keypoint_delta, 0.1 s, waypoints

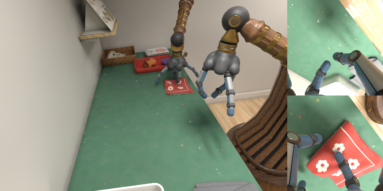R 164 614 1156, -1 100 7, 10 7 -99, 45, tips 0 -55 179, 139 0 161, 0 10 179, -138 0 161. L 232 425 649, -18 98 -2, 98 18 10, 16, tips 0 6 176, 139 0 161, 0 -30 179, -140 0 160. Base. Camera 644, -5 52 85, 99 10 0

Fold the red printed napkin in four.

R500511500500500505501501496i501500499m500500500r499500499 L500500500496499499505501500t500500500i501500499m500500500r501500500 B500499500
